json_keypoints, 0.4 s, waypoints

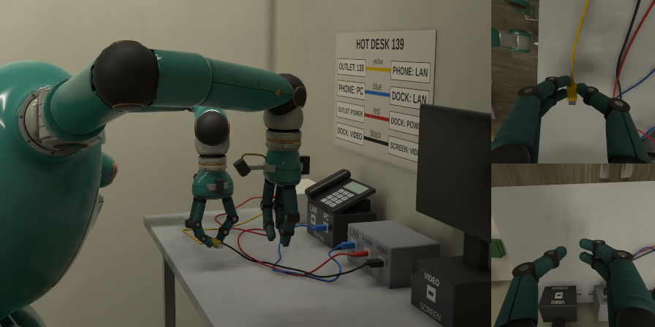R 416 -418 154, -1 0 -100, -2 100 0, 19, tips 0 -18 145, 12 17 147, -12 17 147. L 376 -104 65, 1 -2 -100, 99 16 0, 8, tips 0 12 144, 12 -11 146, -12 -14 146. Base. Camera 24 -1525 471, 28 95 -17, 96 -28 0
{"right": {"points": [417.6, -418.6, 274.2, 416.6, -437.4, 154.2, 416.0, -398.8, 154.3], "thumb": [0.0, -18.5, 145.4], "index": [11.5, 17.4, 146.6], "middle": [-11.5, 17.1, 146.8]}, "left": {"points": [375.8, -101.6, 185.1, 390.2, -101.6, 65.2, 362.7, -105.9, 65.1], "thumb": [0.0, 12.2, 144.3], "index": [11.5, -11.0, 145.5], "middle": [-11.5, -14.3, 145.9]}, "base": [0.0, 0.0, 0.000]}

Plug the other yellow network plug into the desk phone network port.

{"right": {"points": [417.6, -418.6, 274.1, 416.6, -437.6, 154.1, 416.0, -398.5, 154.2], "thumb": [0.0, -18.9, 145.5], "index": [11.5, 17.6, 147.0], "middle": [-11.5, 17.4, 146.9]}, "left": {"points": [428.8, -36.9, 205.0, 436.6, -34.8, 84.9, 419.6, -45.3, 85.2], "thumb": [0.0, -8.6, 133.3], "index": [11.5, 5.1, 138.3], "middle": [-11.5, 2.2, 139.1]}, "base": [0.0, -0.2, 0.000]}
